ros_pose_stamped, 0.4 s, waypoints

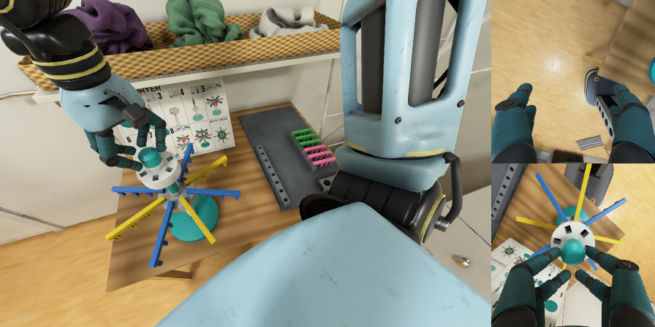R 384 -14 340, 1 1 -100, -32 95 0, 34, tips 18 -25 132, 19 26 132, -19 10 128, -19 -11 128. L 353 379 236, 0 0 -100, 0 -100 0, 112, tips 19 66 131, 19 -66 131, -19 -66 131, -19 66 131. Base. Head -38 54. Camera 110 -43 572, 46 -36 -81, -62 -79 0
right_pose: {position: {x: 0.3843, y: -0.0138, z: 0.3402}, orientation: {x: -0.164, y: 0.986, z: 0.003, w: 0.005}}
right_gripper: {position: 0.0342}
right_thumb: {thumb_x: 0.0183, thumb_y: -0.0248, thumb_z: 0.1317}
right_index: {index_x: 0.0186, index_y: 0.0256, index_z: 0.1316}
right_middle: {middle_x: -0.0186, middle_y: 0.0104, middle_z: 0.1277}
right_ring: {ring_x: -0.0186, ring_y: -0.0110, ring_z: 0.1277}
left_pose: {position: {x: 0.3534, y: 0.3789, z: 0.2363}, orientation: {x: 1.000, y: 0.000, z: -0.001, w: 0.001}}
left_gripper: {position: 0.1117}
left_thumb: {thumb_x: 0.0186, thumb_y: 0.0661, thumb_z: 0.1310}
left_index: {index_x: 0.0186, index_y: -0.0661, index_z: 0.1310}
left_middle: {middle_x: -0.0186, middle_y: -0.0661, middle_z: 0.1310}
left_ring: {ring_x: -0.0186, ring_y: 0.0661, ring_z: 0.1310}
base: {forward: 0.0000, left: 0.0000, turn_left: 0.000}
head: {pan: -0.663, tilt: 0.943}

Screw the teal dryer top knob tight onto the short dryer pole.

right_pose: {position: {x: 0.3722, y: -0.0017, z: 0.3397}, orientation: {x: -0.594, y: 0.805, z: 0.004, w: 0.002}}
right_gripper: {position: 0.0397}
right_thumb: {thumb_x: 0.0183, thumb_y: -0.0285, thumb_z: 0.1312}
right_index: {index_x: 0.0186, index_y: 0.0279, index_z: 0.1306}
right_middle: {middle_x: -0.0186, middle_y: 0.0266, middle_z: 0.1306}
right_ring: {ring_x: -0.0186, ring_y: -0.0266, ring_z: 0.1306}
left_pose: {position: {x: 0.3536, y: 0.3790, z: 0.2361}, orientation: {x: 1.000, y: 0.000, z: -0.001, w: 0.001}}
base: {forward: 0.0000, left: 0.0001, turn_left: 0.000}
